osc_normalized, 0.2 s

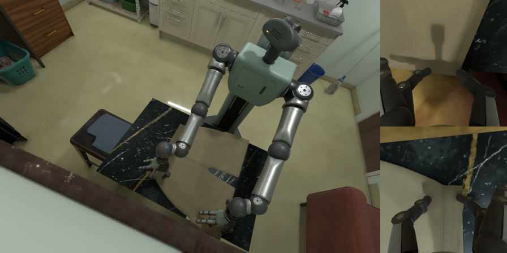R 759 -198 748, 25 2 -97, 10 -99 0, 50, tips 0 -34 145, 23 101 131, 0 33 147, -23 103 129. L 820 205 748, 37 4 -93, -10 100 0, 50, tips 0 35 145, 23 -103 129, 0 -33 147, -23 -103 129. Base. Camera 952 -46 1709, -50 -14 -85, -50 85 15

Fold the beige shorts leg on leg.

[-0.002, 0.005, -0.027, 0.000, 0.000, 0.000, 0.21, 0.000, 0.000, 0.000, 0.000, 0.000, 0.000, 0.000, 0.000, 0.000, 0.000, 0.000, 0.000, 0.010, -0.017, -0.025, 0.000, 0.000, 0.000, 0.21, 0.000, 0.000, 0.000, 0.000, 0.000, 0.000, 0.000, 0.000, 0.000, 0.000, 0.000, 0.000, 0.000, 0.000, 0.000]
